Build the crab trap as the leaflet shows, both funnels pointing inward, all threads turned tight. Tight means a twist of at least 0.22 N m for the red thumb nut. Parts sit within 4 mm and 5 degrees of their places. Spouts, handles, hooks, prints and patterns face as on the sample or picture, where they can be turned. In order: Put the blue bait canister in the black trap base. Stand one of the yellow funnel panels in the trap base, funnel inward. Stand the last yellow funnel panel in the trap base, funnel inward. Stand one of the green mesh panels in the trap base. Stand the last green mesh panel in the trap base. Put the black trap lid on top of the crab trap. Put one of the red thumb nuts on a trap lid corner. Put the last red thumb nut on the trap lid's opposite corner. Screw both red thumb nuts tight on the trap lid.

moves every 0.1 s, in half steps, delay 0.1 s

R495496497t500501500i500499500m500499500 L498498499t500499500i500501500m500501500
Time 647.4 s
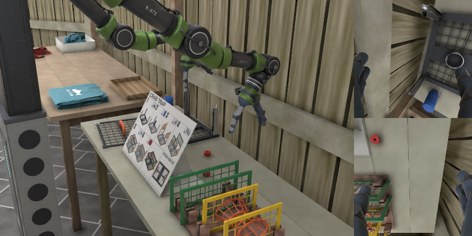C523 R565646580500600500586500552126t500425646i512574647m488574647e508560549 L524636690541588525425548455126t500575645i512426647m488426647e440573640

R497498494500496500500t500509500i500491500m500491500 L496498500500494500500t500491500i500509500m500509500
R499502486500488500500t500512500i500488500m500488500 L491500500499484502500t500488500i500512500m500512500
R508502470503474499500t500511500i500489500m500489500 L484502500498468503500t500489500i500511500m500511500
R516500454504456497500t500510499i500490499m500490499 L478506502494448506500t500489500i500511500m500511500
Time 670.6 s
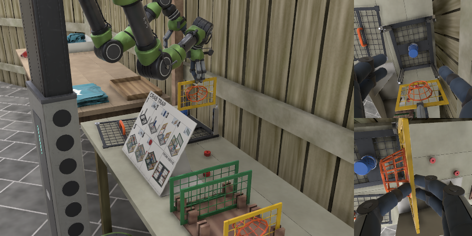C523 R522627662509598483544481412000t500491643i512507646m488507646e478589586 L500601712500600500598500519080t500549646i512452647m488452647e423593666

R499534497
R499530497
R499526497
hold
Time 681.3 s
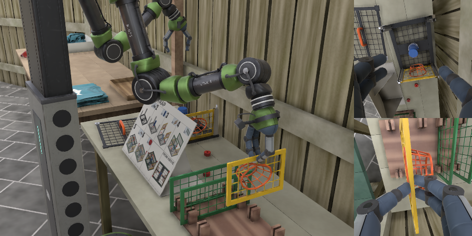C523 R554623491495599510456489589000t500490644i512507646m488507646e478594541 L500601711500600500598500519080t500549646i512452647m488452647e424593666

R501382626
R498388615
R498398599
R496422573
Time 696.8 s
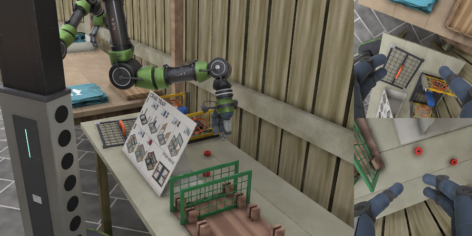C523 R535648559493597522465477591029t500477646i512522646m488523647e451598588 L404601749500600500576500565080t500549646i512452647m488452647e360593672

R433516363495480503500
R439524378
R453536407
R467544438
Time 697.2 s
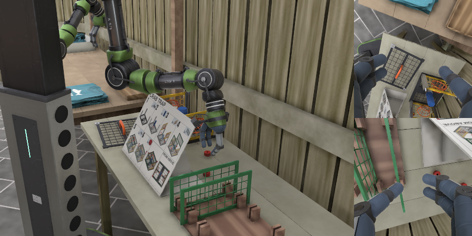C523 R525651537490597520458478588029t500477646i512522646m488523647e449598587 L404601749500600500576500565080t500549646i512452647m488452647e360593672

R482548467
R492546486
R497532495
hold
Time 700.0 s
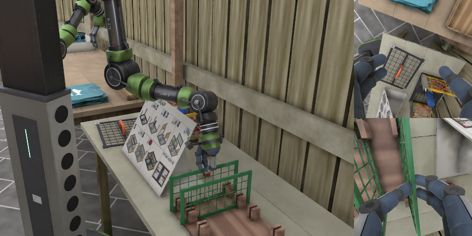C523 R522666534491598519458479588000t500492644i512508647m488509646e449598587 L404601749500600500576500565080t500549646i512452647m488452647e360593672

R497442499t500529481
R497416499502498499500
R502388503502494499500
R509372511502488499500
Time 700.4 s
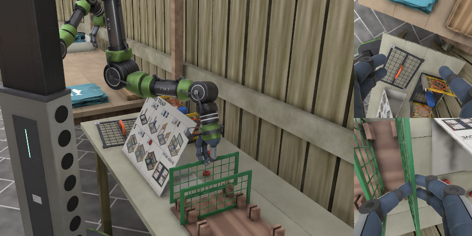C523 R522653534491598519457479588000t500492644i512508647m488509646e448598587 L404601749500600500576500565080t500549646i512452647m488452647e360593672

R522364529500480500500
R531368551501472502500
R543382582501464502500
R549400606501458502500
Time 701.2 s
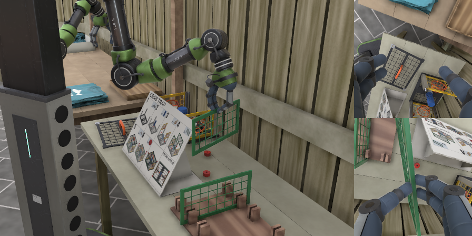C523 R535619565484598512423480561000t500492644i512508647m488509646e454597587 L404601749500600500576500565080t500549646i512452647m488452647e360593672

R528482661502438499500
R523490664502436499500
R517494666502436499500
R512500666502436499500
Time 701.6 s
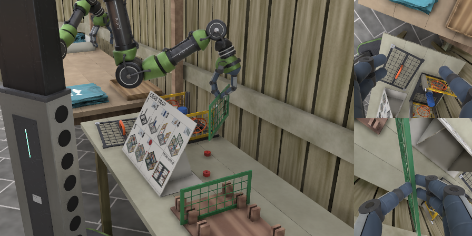C523 R540617593480598505406480528000t500492644i512508647m488509646e457597591 L404601749500600500576500565080t500549646i512452647m488452647e360593672

R510502665502438499500
R506504667503440501500
R501506666503442501500
R496508666503446501500t500529482i500473485m500474485
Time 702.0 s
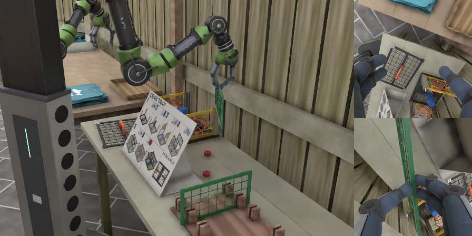C523 R541618621480598498402480493000t500492644i512508647m488509646e461596596 L404601749500600500576500565080t500549646i512452647m488452647e360593672

R492508667503450498500
R489508666503454498500
R486508665502460499500
R484508665503466501500
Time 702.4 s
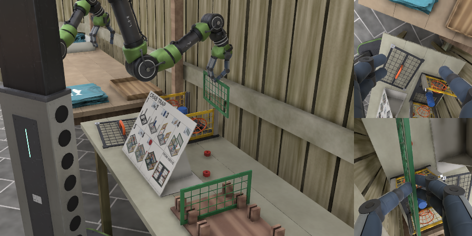C523 R540619649481598492408480466000t500492644i512508647m488509646e466594605 L404601749500600500576500565080t500549646i512452647m488452647e360593672

R479506665503476501500
R476506664502486499500
R474504664502492499500
R470504661
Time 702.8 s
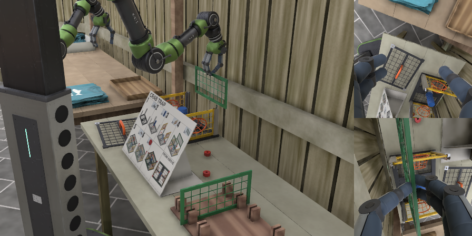C523 R536621678482598490413480456000t500492644i512508647m488509646e472589618 L404601749500600500576500565080t500549646i512452647m488452647e360593672

R467504649
R465504634
R471508602
R478514572
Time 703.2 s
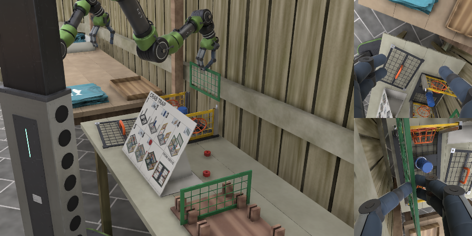C523 R531622702482598490413480455000t500492644i512508647m488509646e475583631 L404602749500600500576500565080t500549646i512452647m488452647e360593672

R488522538
R495524515
R498520501
hold
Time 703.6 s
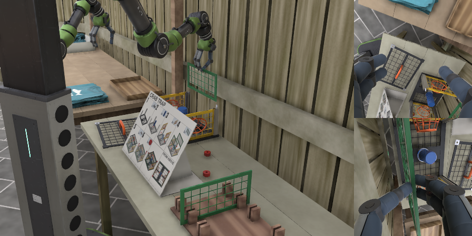C523 R530626707482598491413480455000t500492644i512508647m488509646e475581634 L404601749500600500576500565080t500549646i512452647m488452647e360593672

R498502497
hold
hold
R500504496500502500500
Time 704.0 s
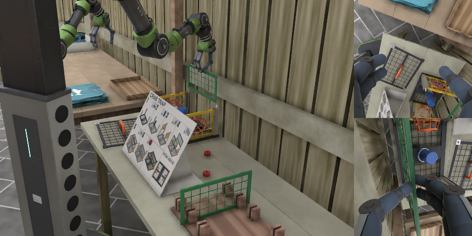C523 R530626707482598491413480455000t500492644i512508647m488509646e474581634 L404601749500600500576500565080t500549646i512452647m488452647e360593672

R501514495499504503500
R501526495
R501532497
R499532498
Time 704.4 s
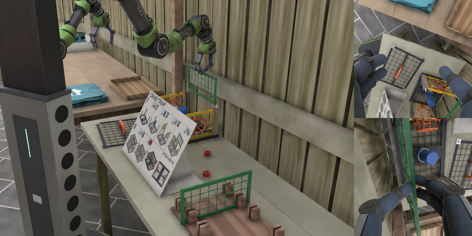C523 R530630706481598491412479457000t500492644i512508647m488509646e475581634 L404601749500600500576500565080t500549646i512452647m488452647e360593672

R498530497t500528483i500473484
R498518497
R498508497
hold
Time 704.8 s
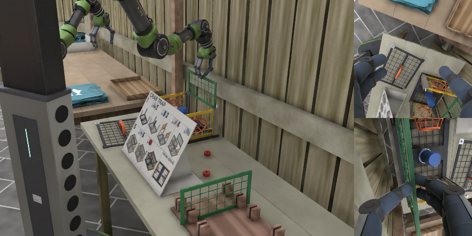C523 R530635706481598491412479457000t500492644i512508646m488509646e474582633 L404601749500600500576500565080t500549646i512452647m488452647e360593672

hold
hold
R499508498
R499524498
R499548498
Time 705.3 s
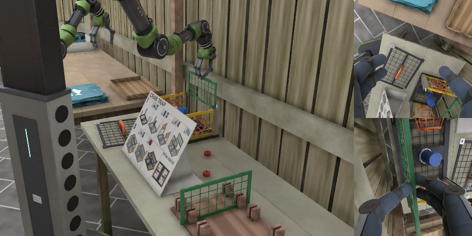C523 R530636706481598491412479457000t500492644i512508646m488509646e474582633 L404601749500600500576500565080t500549646i512452647m488452647e360593672

R499566498
R499580498
R499586498
R499586498
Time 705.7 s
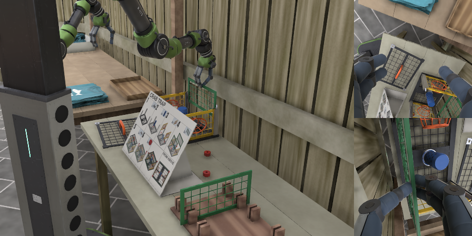C523 R530649706481598491412479457000t500492644i512508646m488509646e475581634 L404601749500600500576500565080t500549646i512452647m488452647e360593672

R498584497
R499570498501498497500
R499556498
R497538499
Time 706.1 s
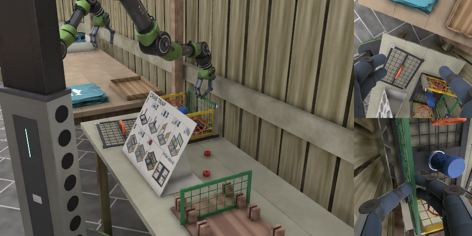C523 R530663706481598490413479456000t500492644i512508646m488509646e477579636 L404601749500600500576500565080t500549646i512452647m488452647e360593672

R498526497
hold
R498504497
hold
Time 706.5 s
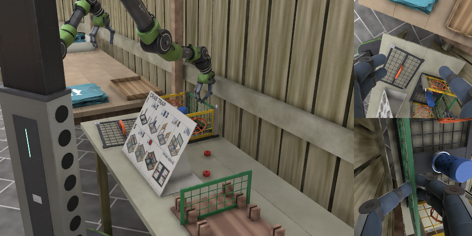C523 R530666706482598491413480456000t500492644i512508646m488509646e477578637 L404601749500600500576500565080t500549646i512452647m488452647e360593672

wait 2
Rt500515493i500485493m500486493
R498500497t500499500i500499500m500499500
Rt500498500i500501500m500501500
R498500497t500498500i500502500m500502500
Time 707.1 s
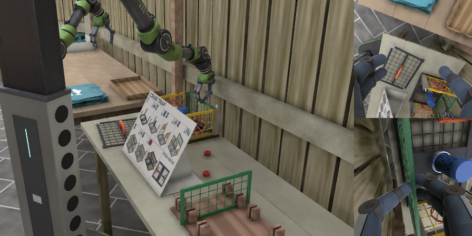C523 R530666706482598491413480456003t500490645i512510647m488510647e477578637 L404601749500600500576500565080t500549646i512452647m488452647e360593672

Rt500497500i500503500m500503500
Rt500492500i500509500m500508500
Rt500490501i500510500m500509500
Ri500507500
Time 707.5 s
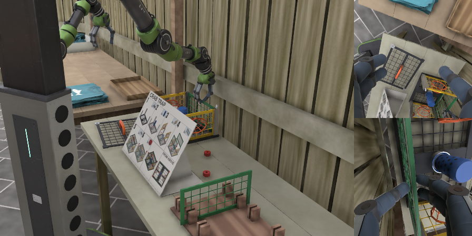C523 R530666706482598491413480456017t500483645i512517647m488516647e477578637 L404601749500600500576500565080t500549646i512452647m488452647e360593672

Rt500496500
Rt500499500
R498496497
hold
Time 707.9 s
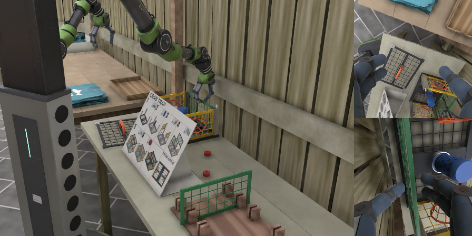C523 R530666706482598491413480456024t500479645i512520647m488520647e477578637 L404601749500600500576500565080t500549646i512452647m488452647e360593672

hold
hold
R498486497t500497500i500503500m500502500
R498472497
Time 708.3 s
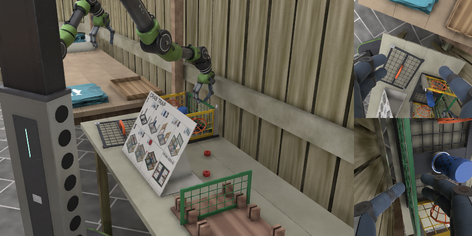C523 R530666706482598491413479456025t500479645i512520647m488520647e477578637 L404601749500600500576500565080t500549646i512452647m488452647e360593672

R496456490m500502500
R494450475
R489452443
R488458411
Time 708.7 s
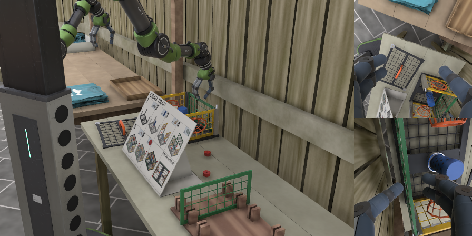C523 R530658703482598491413480456029t500476645i512523647m488522647e474583631 L404601749500600500576500565080t500549646i512452647m488452647e360593672

R489468378501504502500
R493476354500508500500
R498484339498516501500
R502488335498522501500
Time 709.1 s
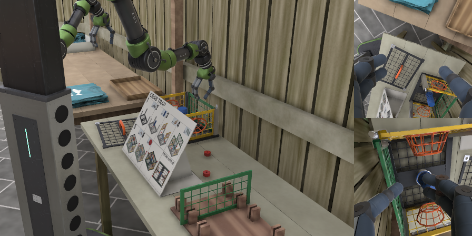C523 R528654680482598492411480459029t500476645i512523647m488522647e464593613 L404601749500600500576500565080t500549646i512452647m488452647e360593672

R505490335498528501500
R506492337498534501500
R508492336498540501500
R508494336498546501500
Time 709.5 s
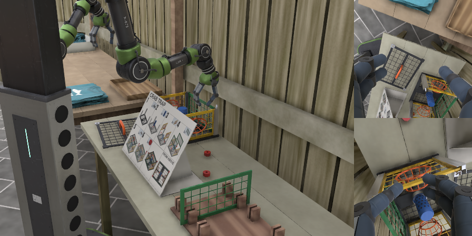C523 R530652652480598496405479477029t500476645i512523647m488522647e455597599 L404601749500600500576500565080t500549646i512452647m488452647e360593672

R508494336498552501500
R508496336497556499500
R509496335497558499500
R509496335497560499500
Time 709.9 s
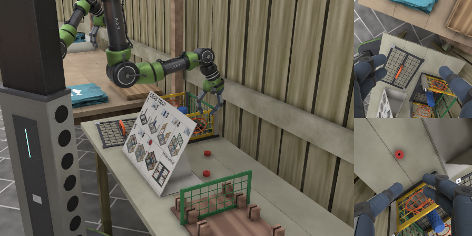C523 R531651624479598502403479508029t500476645i512523647m488522647e446598591 L404601749500600500576500565080t500549646i512452647m488452647e360593672

R509496335498560501500
R508498336498562501500
R507500334497560499500
R507498334497560499500
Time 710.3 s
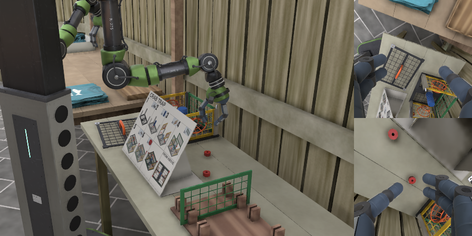C523 R533651596481598510412478542029t500476645i512523647m488522647e442598590 L404601749500600500576500565080t500549646i512452647m488452647e360593672

R505498335497558499500
R504498334497558499500
R502500335497554499500
R499500334498550501500
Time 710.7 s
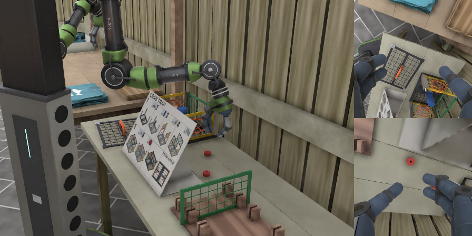C523 R533651568485598515431479569029t500476645i512523647m488522647e445598590 L404601749500600500576500565080t500549646i512452647m488452647e360593672

R498502335498544501500
R495502334498538501500
R493504335497532499500
R491506339497526499500
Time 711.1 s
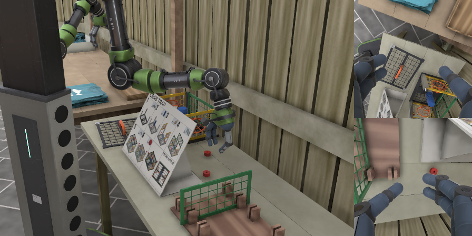C523 R533651541489598519450478584029t500476645i512523647m488522647e454597585 L404601749500600500576500565080t500549646i512452647m488452647e360593672

R489508355497518499500
R488512376497510499500
R489520413
R494530448
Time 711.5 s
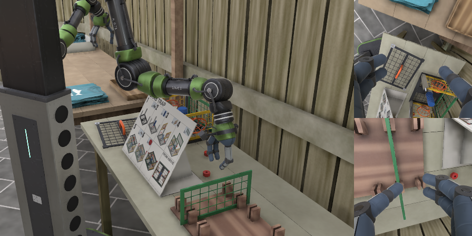C523 R531653519491598519457479588029t500476645i512523647m488522647e461595577 L404601749500600500576500565080t500549646i512452647m488452647e360593672

R494536475
R498534489
R496524498500502500500
hold
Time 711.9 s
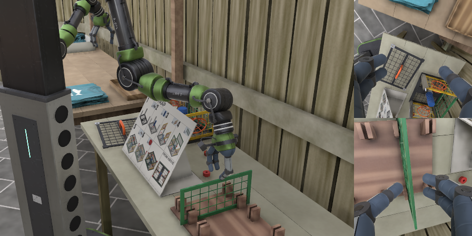C523 R531659516491598518457479588029t500476645i512523647m488522647e462595575 L404601749500600500576500565080t500549646i512452647m488452647e360593672

R497502499
hold
hold
R497510499t500505500i500494500m500495500
R498524501
